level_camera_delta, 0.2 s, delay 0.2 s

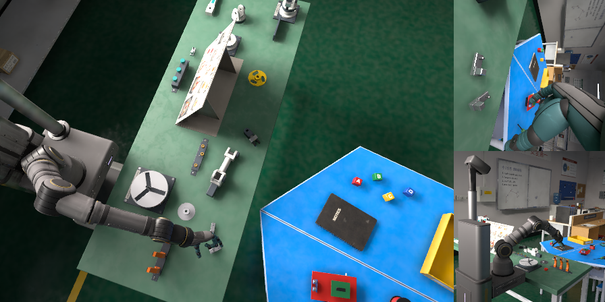R -62 1089 -2, 27 76 -59, 91 1 42, 49, tips 13 -3 105, 13 81 105, 5 37 62. Base. Camera 1212, 0 95 32, 100 0 0

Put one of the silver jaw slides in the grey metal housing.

R500558498524500510481t500510500i500488500m500500500 B500500500
